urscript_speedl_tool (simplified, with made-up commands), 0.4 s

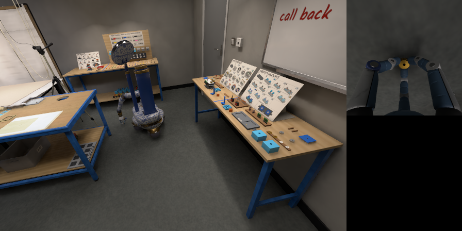R -992 1373 2070, -1 100 0, -72 -1 -70, 19, tips 0 -18 146, 16 8 146, -15 8 146. Base. Camera 1392, -5 53 85, 100 9 0

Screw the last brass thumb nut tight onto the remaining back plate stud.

speedl(in_tool([0.002, 0.000, -0.060, 0.00, 0.00, 0.00]), a=5)
rq_move(247)
set_thumb([0.000, 0.000, 0.000])
set_index([0.000, 0.000, 0.000])
set_middle([0.000, 0.000, 0.000])
set_base([0.000, 0.000, 0.000])
